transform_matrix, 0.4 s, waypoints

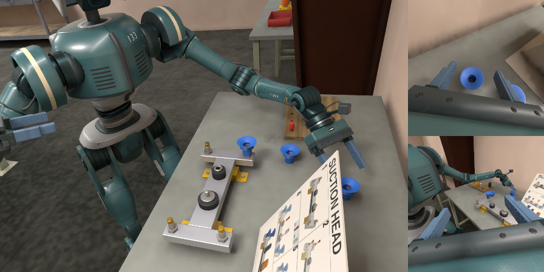R 304 -274 1187, 11 98 -18, 98 -7 20, 110. L 722 255 941, 76 -19 -62, -23 -97 1, 76. Base. Camera 984 -350 1500, -67 48 -57, 64 75 -13
right matrix: -0.179 0.978 0.110 0.304 0.197 -0.074 0.978 -0.274 0.964 0.196 -0.179 1.187; gripper: 0.110
left matrix: 0.607 -0.234 0.760 0.722 -0.141 -0.972 -0.186 0.255 0.782 0.005 -0.623 0.941; gripper: 0.076
base: 0.000 0.000 0.000

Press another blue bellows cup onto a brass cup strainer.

right matrix: -0.179 0.978 0.110 0.303 0.196 -0.074 0.978 -0.274 0.964 0.197 -0.178 1.187
left matrix: 0.604 -0.231 0.762 0.726 -0.142 -0.973 -0.182 0.257 0.784 0.002 -0.621 0.939
